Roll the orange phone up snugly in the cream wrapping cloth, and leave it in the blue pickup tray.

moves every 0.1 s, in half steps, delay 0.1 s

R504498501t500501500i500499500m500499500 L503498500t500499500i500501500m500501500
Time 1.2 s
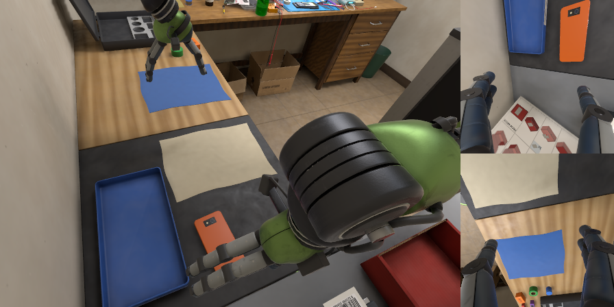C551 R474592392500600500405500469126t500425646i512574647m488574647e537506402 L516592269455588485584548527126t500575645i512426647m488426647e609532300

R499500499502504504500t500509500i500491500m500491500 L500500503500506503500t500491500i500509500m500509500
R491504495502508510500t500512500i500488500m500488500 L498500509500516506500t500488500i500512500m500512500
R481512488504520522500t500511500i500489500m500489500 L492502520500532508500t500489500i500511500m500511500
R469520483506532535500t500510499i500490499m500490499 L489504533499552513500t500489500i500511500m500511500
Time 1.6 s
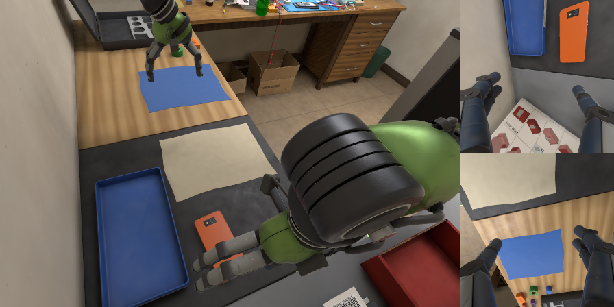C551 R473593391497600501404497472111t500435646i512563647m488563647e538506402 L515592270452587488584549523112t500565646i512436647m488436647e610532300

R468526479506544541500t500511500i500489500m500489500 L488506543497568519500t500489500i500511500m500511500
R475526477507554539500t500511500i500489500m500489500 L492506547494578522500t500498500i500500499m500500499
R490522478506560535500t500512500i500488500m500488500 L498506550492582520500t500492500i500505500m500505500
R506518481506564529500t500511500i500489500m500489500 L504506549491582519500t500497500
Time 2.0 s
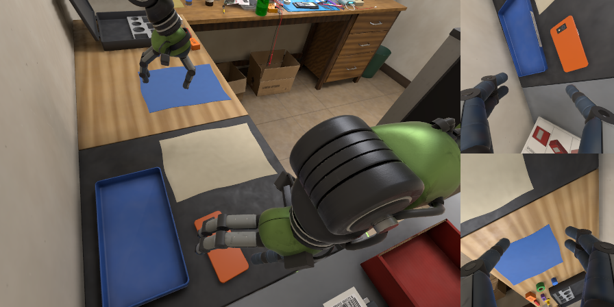C551 R467597388477597509403477496086t500448646i512551647m488551647e543511401 L513593277443582507581558490094t500556646i512444647m488444647e613533301

R518516481504566525500t500511500i500489500m500489500 L511508548488584519500i500505500m500505500
R519514479500568524500t500512500i500488500m500488500 L518508546485584516500t500495500i500505500m500505500
R519512476497570524500t500512500i500488500m500488500 L523510543482584516500t500485499i500511500m500511500
R520510475493570523500t500512500i500488500m500488500 L530512538479584514500t500496500i500504500m500504500
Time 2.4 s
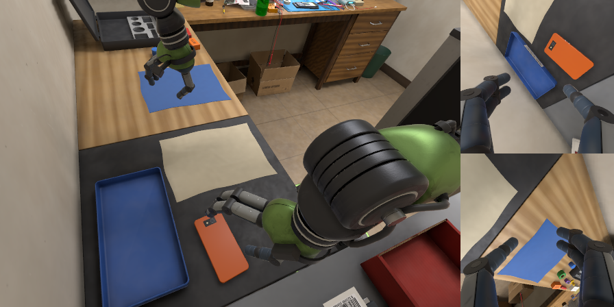C551 R469600385468592522413463532058t500462646i512537647m488537647e551518400 L514594286444577529560563450082t500550646i512450647m488450647e618535303

R524510473490570520500t500512500i500488500m500488500 L534514534478584512500t500504500i500498500m500498500
R530508470487570518500t500506500i500495500m500495500 L540514528475582510500t500508500
R538508467484570515500t500508498i500493499m500493499 L543518521472582510500
R542506465481572512500t500505500i500496500m500496500 L547520516469584507500
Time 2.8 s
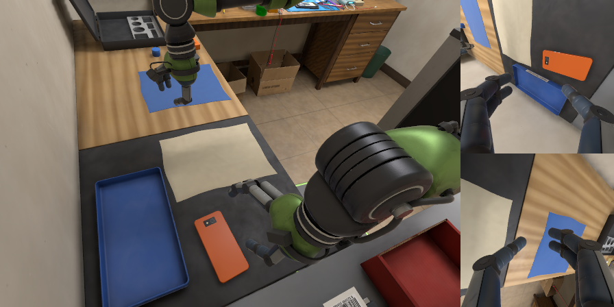C551 R472602380469590530438457565035t500474646i512526647m488526647e558523400 L520597292456579544524557422081t500550646i512451647m488451647e623536305

R545504463476570508500t500507498i500494499m500494499 L550520508466584507500
R548504460473570505500t500515495i500488497m500488497 L551520500463584505500
R552502455472570501500t500503499i500497499m500497499 L551522492459584503500
R556502451472568498500t500507498i500494498m500494498 L547520484456584503500
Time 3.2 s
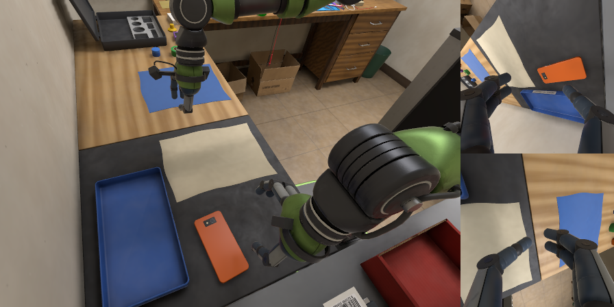C551 R480603374477593529472465589014t500486642i512516645m488516645e567528401 L529601293476586544480541411083t500551646i512451647m488451647e628537306

R557498446469568496500t500492503i500504502m500504502 L546518477455584502500
R560494443466566493500 L544516467450582501500
R558490442463564490500 L539512463449580500500
R557488441463560488500 L533508457448578498500
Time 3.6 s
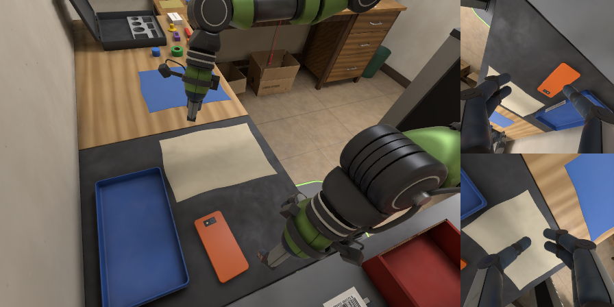C551 R489603364489598519509482598021t500480645i512519646m488519646e575532403 L536604288493596527439517423083t500551646i512451647m488451647e634538308

R550488448465552487500 L528504460453566498500
R538490459474540490500 L520502467463550499500
R524492473483524492500 L512502478476532500500
L505500488487516499500
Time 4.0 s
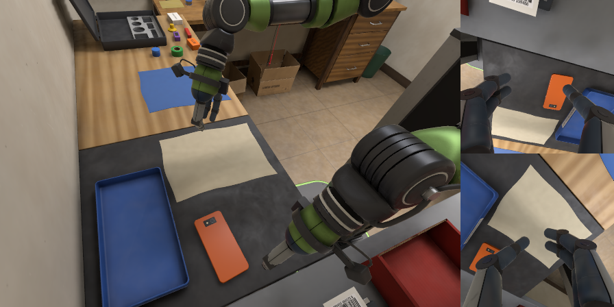C551 R497601356499600503536498593023t500479645i512519647m488519647e583534405 L541605281500600504415502448083t500551646i512451647m488451647e639538309

R506496497496504499500
R503498500
hold
hold
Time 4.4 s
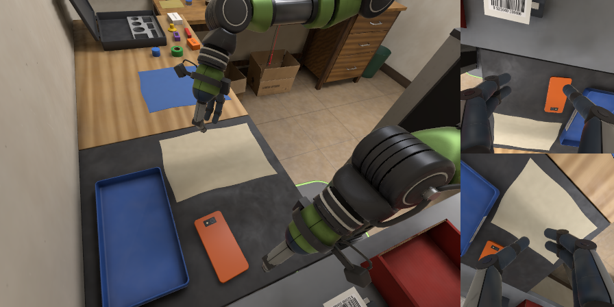C551 R498601355500600500539500592023t500479645i512519647m488519647e584534405 L541605280500600500412500452083t500551646i512451647m488451647e639538309

hold
hold
L503498503
R503498503
L504498501
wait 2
L501498501
L501498501
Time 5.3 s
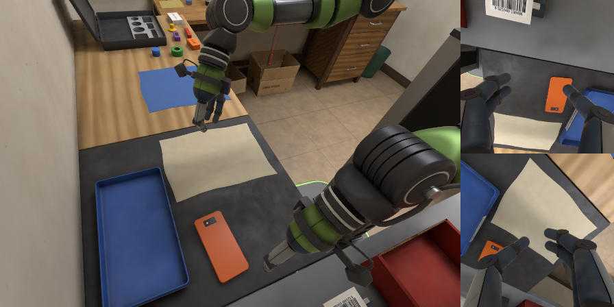C551 R498601355500600500539500592023t500479645i512519647m488519647e584535405 L541605280500600500412500452083t500551646i512451647m488451647e640538310

B501499500
B508493500
B519484500
B531474500
B538468500
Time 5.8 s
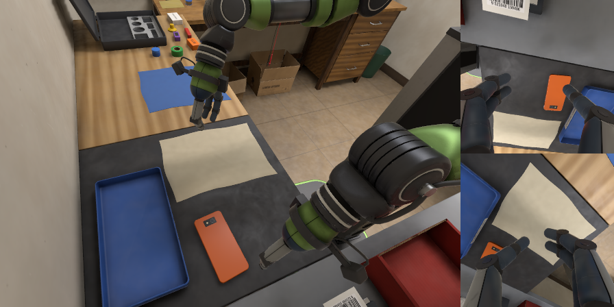C551 R495600356499600500539500592023t500479645i512519647m488519647e579534407 L538605282500600500412500452083t500551646i512451647m488451647e635538311

B540466500
B537468500
B530475500
B518485500
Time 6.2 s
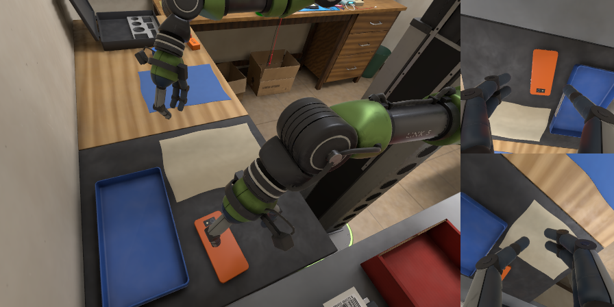C551 R472602365501600500539500592023t500479645i512519647m488519647e559534415 L515606291501600500412501452083t500551646i512451647m488451647e615538320

hold
hold
R510494495
hold
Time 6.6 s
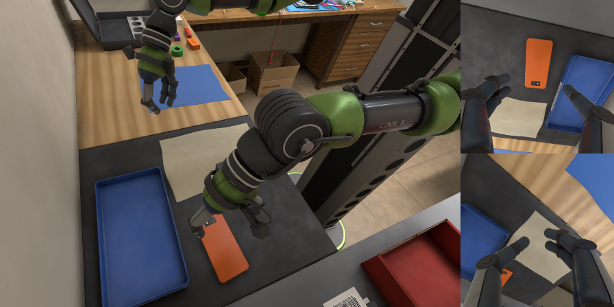C551 R468601367500600500539500592023t500479645i512519647m488519647e555535418 L511605293500600500412500452083t500551646i512451647m488451647e611538322

hold
hold
hold
hold
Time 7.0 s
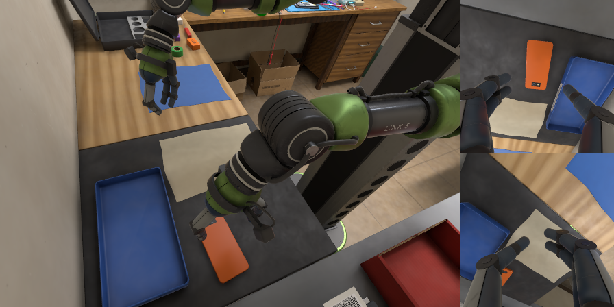C551 R468601367500600500539500592023t500479645i512519647m488519647e554534417 L511605292500600500412500452083t500551646i512451647m488451647e610538322

hold
hold
hold
hold
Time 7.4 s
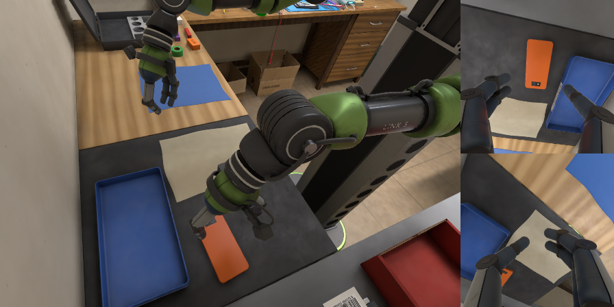C551 R468601367500600500539500592023t500479645i512519647m488519647e554535417 L511605293500600500412500452083t500551646i512451647m488451647e610538322

hold
R500502503 L501502501
R503510503e500512500 L503512503e500512500
R504526501e500530500 L504528501e500530500
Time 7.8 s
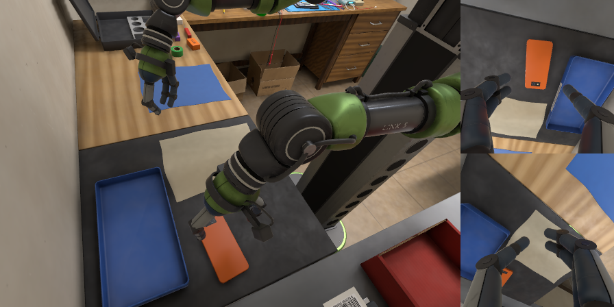C551 R468601367500600500539500592023t500479645i512519647m488519647e554535417 L511605293500600500412500452083t500551646i512451647m488451647e610538322

R503546500e499546499 L504546501e497546500
R503560500e496552499 L503560500e496554499
R500562500e496554499 L500562500e496554499
R500560500e499554499 L500560500e496554499
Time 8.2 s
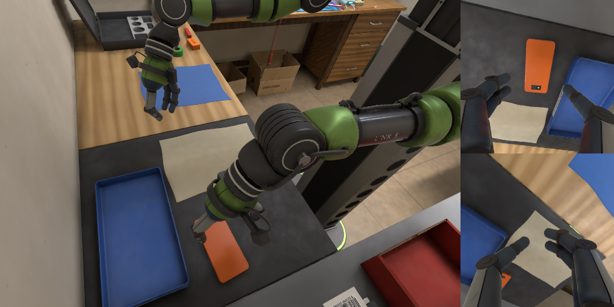C551 R468608367500600500539500592023t500479645i512519647m488519647e554541417 L511612293500600500412500452083t500551646i512451647m488451647e610544322

R500556500e499554499 L501556501e497554500
R503554500e499554499 L501554501e499554499
R504550501e499554499 L503550500e499554499
R504542501e500554500 L503542500e500554500
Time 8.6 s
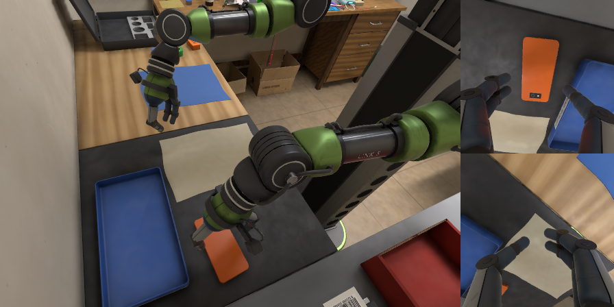C551 R468618367500600500539500592023t500479645i512519647m488519647e554550417 L511622293500600500412500452083t500551646i512451647m488451647e610553322

R501528501e500542500 L501528501e500542500
hold
hold
hold
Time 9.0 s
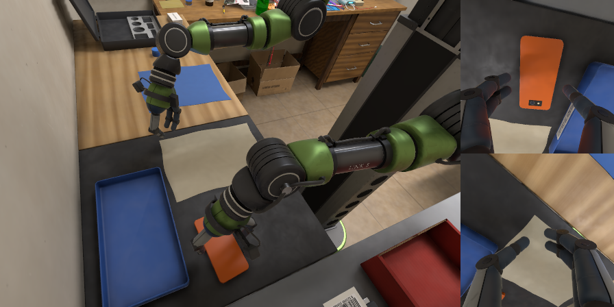C551 R468623367500600500539500592023t500479645i512519647m488519647e554557417 L511628293500600500412500452083t500551646i512451647m488451647e610560322

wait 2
L500504500
L499508499
L497510500
L497512500501502499500
